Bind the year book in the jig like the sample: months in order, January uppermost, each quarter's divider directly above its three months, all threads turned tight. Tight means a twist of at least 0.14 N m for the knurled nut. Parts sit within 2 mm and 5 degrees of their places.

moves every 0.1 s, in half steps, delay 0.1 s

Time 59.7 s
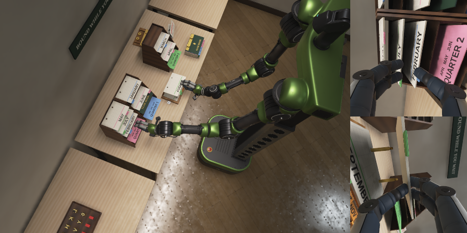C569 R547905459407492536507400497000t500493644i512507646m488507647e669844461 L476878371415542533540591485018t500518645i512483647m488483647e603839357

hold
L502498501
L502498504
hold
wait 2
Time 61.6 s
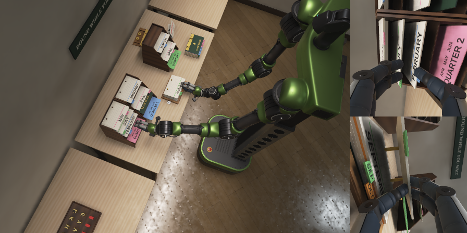C569 R547913460406492534507400497000t500493644i512507646m488507646e664844460 L476878372415542533540591485018t500518645i512483647m488483647e603839357

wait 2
Rt500518491
R503500502
R502500504
hold
R502498501
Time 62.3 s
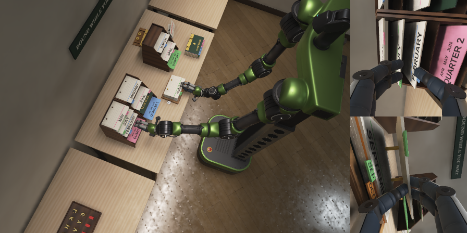C569 R547913460406493534507400497000t500492644i512507646m488507646e664844460 L476878372415542533540591485018t500518645i512483647m488483647e603839357

hold
Rm500480489
hold
R502500501500500497500 L492500504
R502502501496500489500 L474502511
R502504504491500478500 L456506519
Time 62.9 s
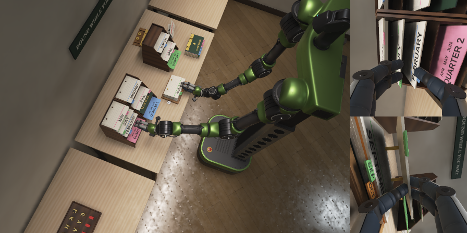C569 R547913460406493534507400497000t500492644i512507646m488507646e664844460 L476879372415542533540591485018t500518645i512483647m488483647e602839357

R499508504487500468500 L448508523
R499510502484500461500 L454508521
R499512502482500457500 L473504512
R500512500482500457500t500510496i500491496m500490496
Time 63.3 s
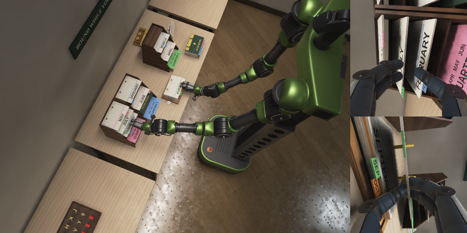C569 R547915460407510534491400503000t500492645i512506646m488506646e667844461 L467880375415542533540591485018t500518645i512483647m488483647e594835358

R498510499484500461500t500501499i500500501m500500501
R498506499487498468500t500500499i500502500m500502500
R501504498491498476500t500499499i500504500m500503500 L502498501
R512500497494500485500t500502499i500501500m500500499
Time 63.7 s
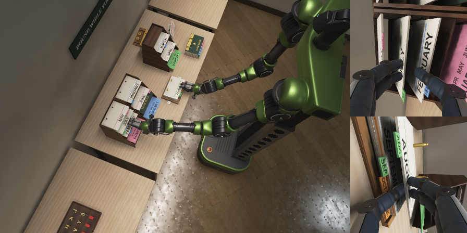C569 R547917460411533532468406511001t500489645i512507646m488507647e667844461 L466880375415542533540591485018t500518645i512483647m488483647e592834358

R526498492497500490500t500500499i500502500m500501500
R538496486t500493500i500507500m500508500
R541496486498500496500t500491500m500510500
R534496488i500506500m500508500
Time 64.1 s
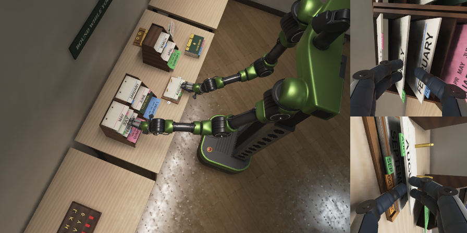C569 R550918459414541531461409513005t500488645i512510646m488510646e669844461 L466881375416542533540591485018t500518645i512483647m488483647e592834358

R522498494t500498500m500503500
hold
hold
Ri500501500
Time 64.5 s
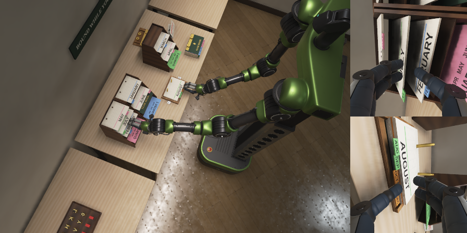C569 R554917457415542531460409514018t500482645i512516646m488517646e672844462 L466880375415542533540591485018t500518645i512483647m488483647e592834358

hold
R506496502 L502496501
R516486509 L491498506
R526476525 L476498512
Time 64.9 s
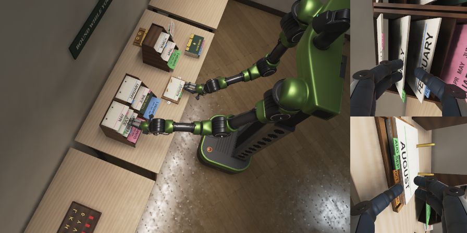C569 R554917457415542531460409514018t500482645i512517646m488517646e672844462 L466880375415542533540591485018t500518645i512483647m488483647e592834358

R533474560 L465498516t500495498i500504498m500505498
R532478594 L465498516500500503500t500497500i500503500m500504500
R527486620500502500500 L476494512503498512500t500496500i500504500m500504500
R520494630 L490492507509498522500i500503501m500503501
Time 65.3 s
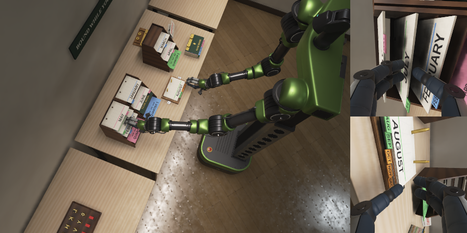C569 R559913468415542530460409514018t500482645i512517646m488517646e679844463 L460881378415541533539591485012t500515645i512485646m488486646e587831359

R515498634 L499490504512500531500t500497500i500504500m500504500
R514504635 L502488501514500535500t500496500i500505500m500505500
R511504636502504501500 L502488501512500534500i500505500m500505500
R510504630 L504490498511500528500t500496500i500505500m500505500
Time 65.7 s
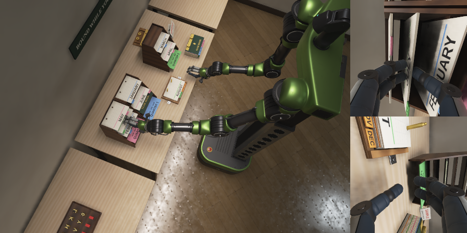C569 R561913488415542531460409515018t500482645i512517646m488517646e681844460 L459879378410527534525596491006t500512645i512489646m488490647e590833358

R509504612 L522494491508500523500t500496500i500505500m500505500
R508504586 L544496481507500520500t500497499i500503499m500503499
R506502552 L578494469509500522500t500488494i500508496m500509495
L606492459509500522500t500481489i500514492m500515491
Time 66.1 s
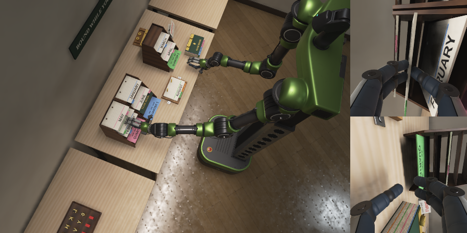C569 R562914508415542532461409515018t500482645i512517646m488517646e676844459 L462878377407510535509599496000t500510646i512493647m488493647e596836358

L625492456507500518500t500479488i500516492m500517491
L629490464i500517492m500518491
L625490496502500507500
L616494535
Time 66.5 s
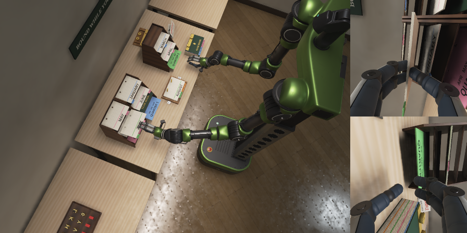C569 R562914510415542532461409515018t500482645i512517646m488517646e675844459 L483876370407501535501600499000t500508644i512493646m488493646e617843356

L605506571502500504500i500517491
L591518593502500504500
R502498501 L582530604504500505500
L578536606
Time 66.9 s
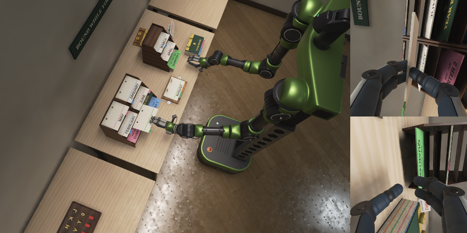C569 R562914510415542532461409515018t500482645i512517646m488517646e675844459 L499878382406499535499600500000t500508644i512493646m488493646e635844357

L577540607502502504500
L574542608501502506500
L572542611
L572544611502502504500
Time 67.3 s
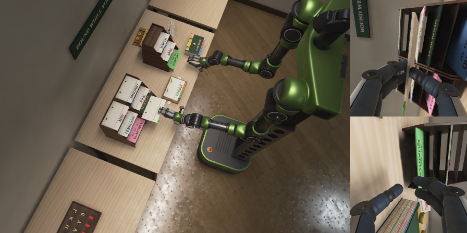C569 R562914510415542532461409515018t500482645i512517646m488517646e675844459 L511885400406497535497600501000t500508644i512493646m488493646e642844355

L570544610
L571544608502500504500
L571544608502500504500
L571542608
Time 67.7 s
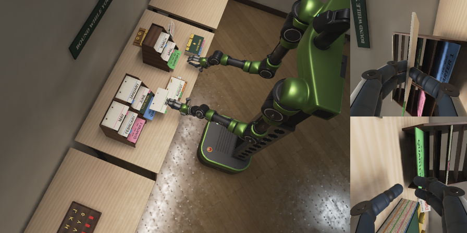C569 R562914510415542532461409515018t500482645i512517646m488517646e675844459 L523893419406495535495600502000t500508644i512493646m488493646e641844353

L570542610502502504500
L570542610
L571540608502502504500
L569536604
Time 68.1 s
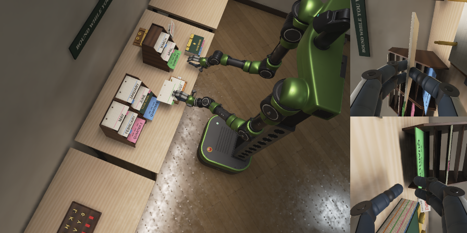C569 R562914510415542532461409515018t500482645i512517646m488517646e675844459 L534900438407493535493600502000t500508644i512493646m488493646e635844357

L561526588502500501500
L550518567
L532508541
Lt500482490
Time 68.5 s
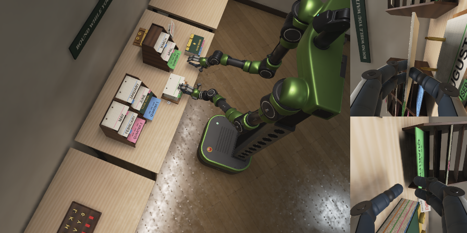C569 R562914511415542532461409515018t500482645i512517646m488517646e675844459 L543905453407491535492600503000t500508644i512493646m488493646e629844367

L505500504
hold
hold
hold
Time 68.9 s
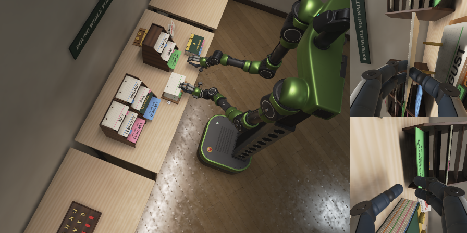C569 R562914510415542532461409515018t500482645i512517646m488517646e675844459 L544905454407492535492600503000t500508644i512493646m488494646e629843369

hold
R500498497 L500500497
hold
hold
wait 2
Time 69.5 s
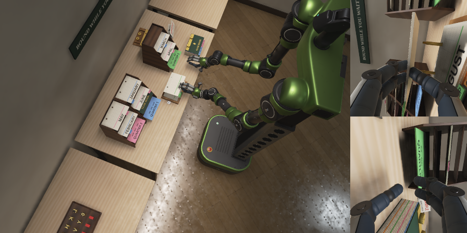C569 R562914510415542532461409515018t500482645i512517646m488517646e675844460 L544905454407492535492600503000t500508644i512493646m488494646e629843370

L504508495
L502518494500502500500
L502524494
L501522496
L501520498
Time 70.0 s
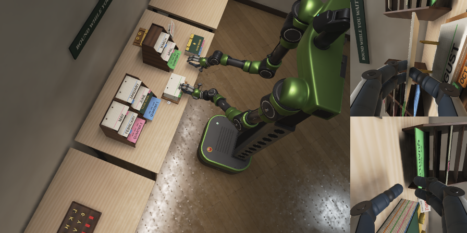C569 R562914510415542532461409515018t500482645i512517646m488517646e675844460 L544908453407492536492600503000t500508644i512493646m488494646e628843370

L501520498
L501520498
L501518498
L503512500
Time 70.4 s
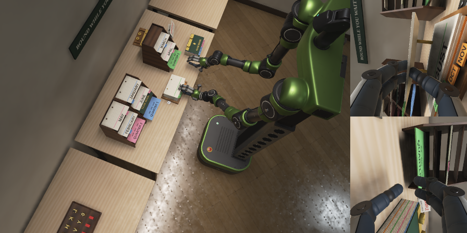C569 R562914510415542532461409515018t500482645i512517646m488517646e675844460 L544911453407492536492600503000t500508644i512493646m488493646e627843373

hold
L501502498
hold
hold
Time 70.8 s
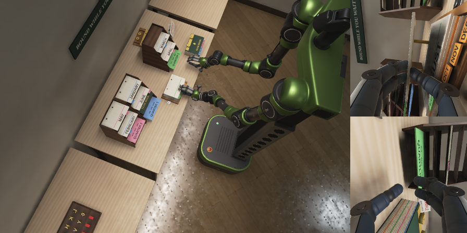C569 R562914510415542532461409515018t500482645i512517646m488517646e675844460 L544913453407492536492600503000t500508644i512493646m488494646e626842375

hold
R486500495 L501500498498500496500
R468502493 L500500497497500490500
R439506494 L498502499493500482500
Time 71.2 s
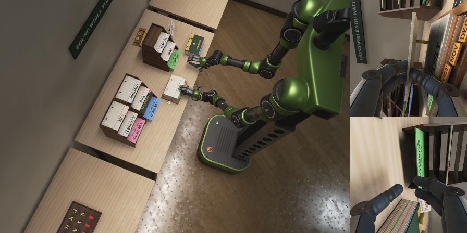C569 R561914510415542532461409515018t500482645i512517646m488517646e674844460 L544913453407492536493600503000t500508644i512494646m488494646e626842375

R422508501 L498502499491500476500
R424510508 L498504499487500470500
R439508512 L497504500487500468500t500486494i500513494m500514494
R464506508 L497506500488500469500t500495498i500504498m500505498
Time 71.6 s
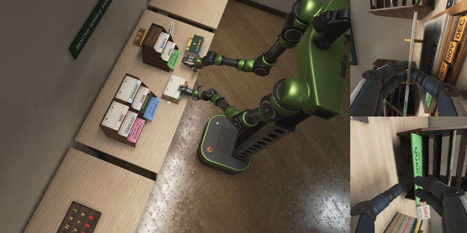C569 R550916510415542532461409515018t500482645i512517646m488517646e664844464 L544914453407505536505600498000t500508644i512494646m488494646e627843371

L497504500489500472500t500500499i500499500m500499500
L500502500491500478500t500501499i500497500m500498500
L504500498495500484500t500498499i500499500m500499500
L509498494495500486500t500499499i500499500m500499500
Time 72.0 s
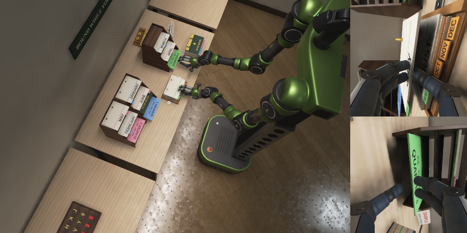C569 R545917511415542532461409515018t500482645i512517646m488517646e660844466 L544915453409523535521597491002t500511645i512493646m488492646e628843369

L517496490495500486500t500505500i500493500m500492500
L527494488493500482500t500509501i500491501m500490500
L534494485493500480500t500509501m500492500
L532494487492500481500t500505501
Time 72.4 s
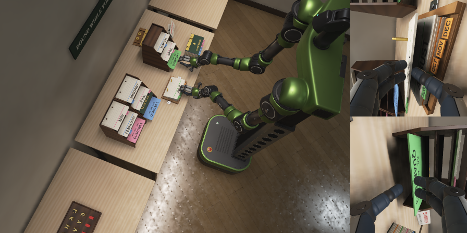C569 R545917511415542532461409515018t500482645i512517646m488517646e660844466 L546915452412532534529595489011t500515644i512487646m488487646e629844367

L527496490494500485500t500501500m500499500
L518498493496500489500t500499500
hold
hold
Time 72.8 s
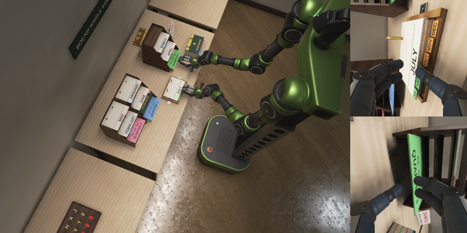C569 R545917511415542532461409515018t500482645i512517646m488517646e660844466 L551915451415541533538591485019t500519645i512483647m488483646e630844365

L501498498
hold
hold
R489498504 L485490484
R476498509t500502500i500498500m500497500 L466480469
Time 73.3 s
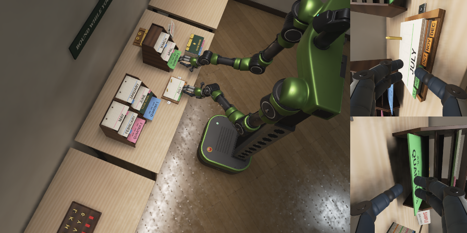C569 R545917511415542532461409515018t500482645i512517646m488517646e660844466 L551915451416543533540591485018t500519645i512483647m488483646e630844365

R463498512t500504499i500497499m500497499 L440466447
R463500512t500501500i500498500m500498500 L420456430
R473496510504500511500t500503501i500496501m500496501 L407448418
R486490505509500522500i500497501m500497501 L403444413
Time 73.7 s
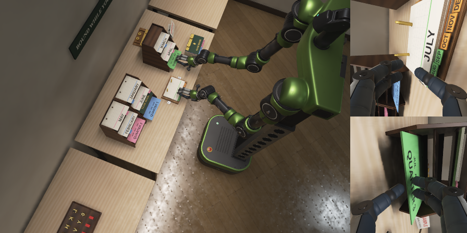C569 R539917514415542532461409515013t500484644i512515646m488515646e654843468 L541909442416543533540590485018t500519645i512483647m488483646e631844361

R497488500512500531500t500503501i500496500m500496500 L403442413
R501488498514500535500t500505500i500494500m500494500 L405442414
R503490500513500532500t500505500m500494500 L403442413
R504492498511500528500t500505500i500495500m500495500 L402442414
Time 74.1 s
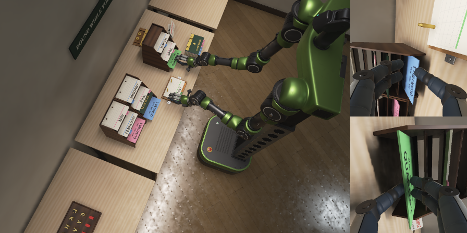C569 R538915514409524534477403509004t500488646i512510647m488510647e655843468 L524900427416543533540590485018t500518645i512483647m488483646e632844359

R520494493509500522500t500505500i500495500m500495500 L402444414499498502500
R540496483508500519500t500506497i500496498m500495498 L404444418
R572494471507500520500t500514492i500489494m500489494 L419452427
R597492460509500522500t500521487i500484491m500483490 L439462442
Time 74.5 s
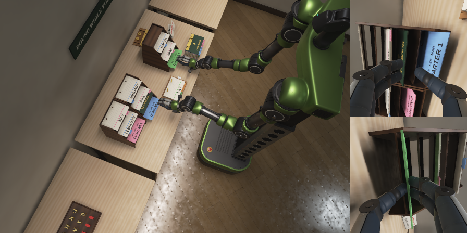C569 R542914513407511535490401504000t500491646i512507647m488507647e658843467 L508891413416543533540590484018t500518645i512483647m488483646e627844361

R615492453507500518500i500483491m500482490 L465476464
R614486448506500512500t500520489
R578464439504500508500
R537440428502500507500
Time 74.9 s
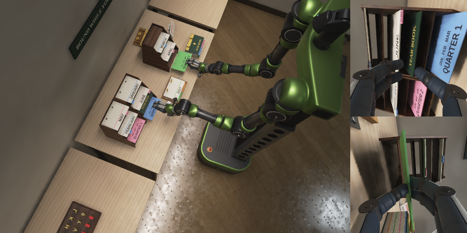C569 R560912505406501535499400500000t500493644i512507646m488506646e675844460 L502887407416542533539591485018t500518645i512483647m488483646e623844361

R495430416
R473436405502500507500
R461456396502502507500
R455478386503502510500
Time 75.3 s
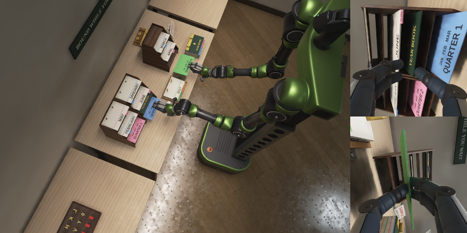C569 R559902491406499535501400499000t500493644i512507646m488506646e686843458 L502887407415542532539591485018t500518645i512483647m488483646e623843362

R453498382503500510500
R451512381503500510500
R451518381
R453520385501500506500
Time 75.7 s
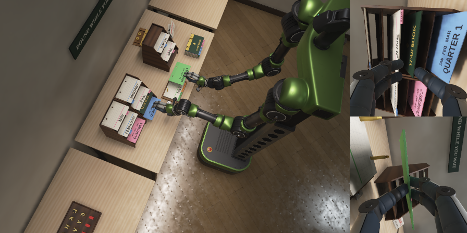C569 R553901474407494536505400498000t500493644i512507646m488506646e680844463 L502887407415542532539591485018t500518645i512483647m488483646e623844362

R461518401
R470514423
R483508452
hold
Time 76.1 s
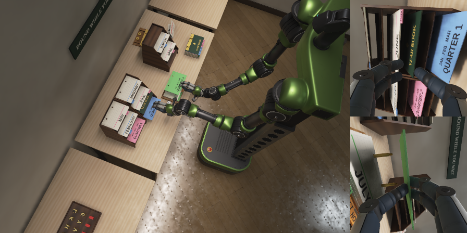C569 R545905455407492536508400497000t500493644i512507646m488506646e667844460 L501887407415542532540591485018t500518645i512483647m488483646e623844362

hold
hold
hold
hold
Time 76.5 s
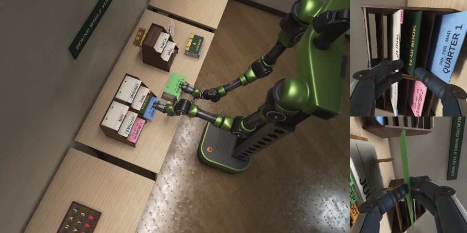C569 R544905453407492536508400497000t500493644i512507646m488506646e665844459 L502887407415542532539591485018t500518645i512483647m488483646e623844362

hold
R502500501502500501500 L502498501
R503500502
hold
hold
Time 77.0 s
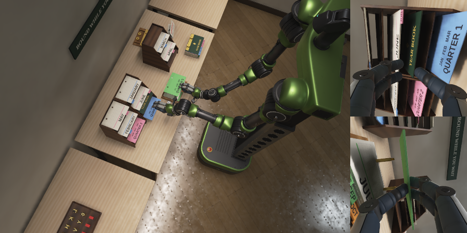C569 R544905454407491536508400497000t500493644i512507646m488506646e664844459 L502887407415542532539591485018t500518645i512483647m488483646e623844362

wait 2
R502510501500498497500
R500522500
R500530500t500518490i500482491m500481490
R500532500498500499500
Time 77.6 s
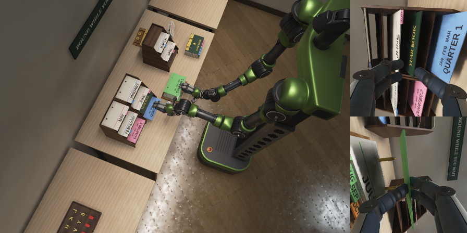C569 R545906454407492535507400497000t500493644i512507646m488506646e664844459 L502887407415542532539591485018t500518645i512483647m488483646e623844362

R502530501
R503528500
R503518500
hold
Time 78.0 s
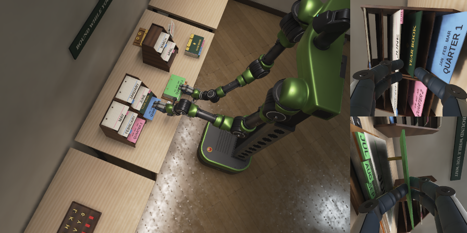C569 R544912454407493535506400497000t500493644i512506646m488506646e660844458 L501887407415542532539591485018t500518645i512483647m488483646e623844362

R503502500
hold
hold
hold
R502500501498500493500 L493498512
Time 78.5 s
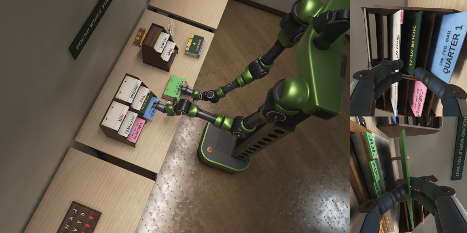C569 R544914454407493535506400497000t500493644i512506646m488506646e659844457 L502887407415542532539591485018t500518645i512483647m488483646e623844362

R502502501495500484500 L481500528
R500502503490502473500 L462504547
R499502502486500465500t500514493i500487494m500486493 L445508556
R500504500485500464500t500505498i500495498m500495498 L441510548
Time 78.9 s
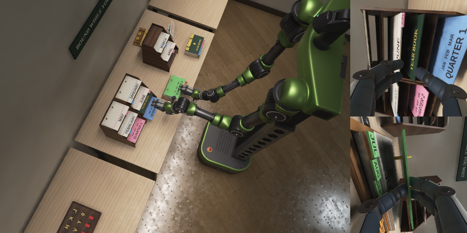C569 R544914454407499536501400499000t500493644i512506646m488506646e661844458 L500888410415542532539591485018t500518645i512483647m488483646e619843363

R501504498484500465500t500499500i500501500m500501500 L449508534
R502502497488500473500t500498500i500502500m500502500 L467504518
R505500496492498481500t500501499i500501500m500501500
R511498496495500486500t500500499i500501500m500501500
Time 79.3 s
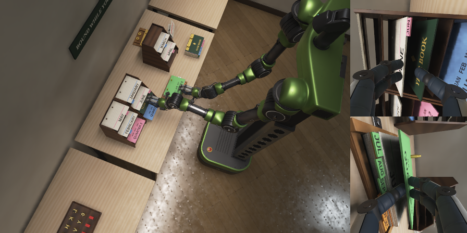C569 R544915454409521535481402507000t500490645i512507646m488507647e664844459 L490889417415542532539591485018t500518645i512483647m488483646e609840368

R519496494495500486500t500494500i500507500m500507500
R527494490493500482500t500491500i500510500m500509500
R534494488493500480500t500491501i500508500
R532494487492500481500t500495501i500504500m500504500
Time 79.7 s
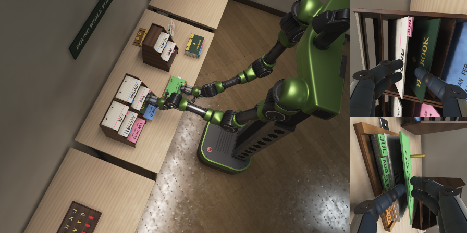C569 R547915453411532534470405511010t500485645i512513646m488513646e666844460 L489889418415542532539591485018t500518645i512483647m488483646e608840369

R526496489494500485500t500499501
R518498493496500489500t500501500
hold
Rt500501500
